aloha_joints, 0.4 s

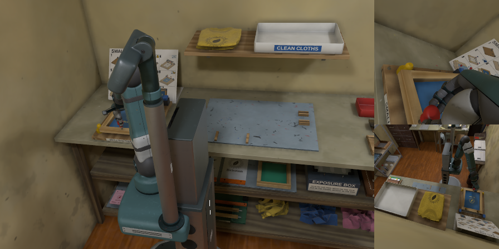R joints 54 3 132 5 -1, 338 -359 98, 2 -5 -100, 60 -80 5, 21, tips 16 27 124, 21 64 125, 4 63 125. Torso joints 505. Base. Camera -343 887 1004, 22 -79 -57, -97 -22 -7
[0.944, 0.051, 2.308, 0.090, -0.024, 0.22, 0.016, 0.027, 0.124, 0.021, 0.064, 0.125, 0.004, 0.063, 0.125, 0.505, 0.000, 0.000, 0.000]

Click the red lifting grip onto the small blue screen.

[0.945, 0.058, 2.311, 0.082, -0.025, 0.07, 0.017, 0.043, 0.120, 0.021, 0.055, 0.122, 0.004, 0.057, 0.123, 0.505, 0.000, 0.000, 0.000]
